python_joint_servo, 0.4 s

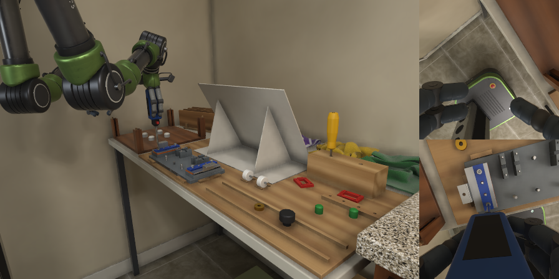R joints -43 18 95 23 -81 144, 448 171 189, 0 -2 -100, -15 -99 2, 35, tips 0 -26 144, 12 26 146, -12 26 146. L joints 52 -8 121 43 -110 103, 327 423 159, 0 0 -100, 75 -66 0, 40, tips 0 29 129, 12 -28 131, -12 -28 131. Torso joints 739. Base. Camera 44 -775 366, 54 80 -28, 82 -57 -5
right.servo_j([-0.743, 0.313, 1.658, 0.403, -1.421, 2.513])
right.gripper.move(0.035)
right.move_thumb(0.000, -0.026, 0.144)
right.move_index(0.012, 0.026, 0.146)
right.move_middle(-0.012, 0.026, 0.146)
left.servo_j([0.911, -0.144, 2.115, 0.748, -1.913, 1.795])
left.gripper.move(0.040)
left.move_thumb(0.000, 0.029, 0.129)
left.move_index(0.012, -0.028, 0.131)
left.move_middle(-0.012, -0.028, 0.131)
torso.move(0.739)
base.move(0.000, 0.000, 0.000)

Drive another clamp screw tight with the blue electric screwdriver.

right.servo_j([-0.740, 0.326, 1.664, 0.398, -1.437, 2.525])
right.gripper.move(0.020)
right.move_thumb(0.000, 0.011, 0.126)
right.move_index(0.012, -0.009, 0.130)
right.move_middle(-0.012, -0.009, 0.130)
left.servo_j([0.912, -0.145, 2.114, 0.748, -1.912, 1.794])
left.move_middle(-0.012, -0.027, 0.131)
